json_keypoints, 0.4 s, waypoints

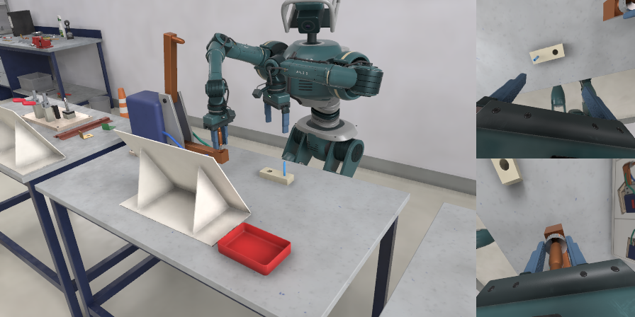R 523 9 126, 0 0 -100, 98 21 0, 39. L 374 155 199, -1 -1 -100, -23 -97 1, 110. Base. Camera 1266 1132 710, -53 -73 -44, -79 61 -6
{"right": {"points": [522.0, 8.4, 245.8, 493.5, 2.2, 125.6, 551.6, 14.9, 125.9]}, "left": {"points": [374.6, 156.3, 318.5, 359.1, 91.8, 199.3, 388.7, 218.3, 197.8]}, "base": [0.0, 0.0, 0.000]}

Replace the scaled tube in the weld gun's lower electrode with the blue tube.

{"right": {"points": [522.9, 7.8, 245.9, 512.2, -14.1, 125.8, 534.3, 30.4, 126.0]}, "left": {"points": [374.7, 156.5, 318.5, 359.1, 91.9, 199.3, 388.7, 218.5, 197.8]}}
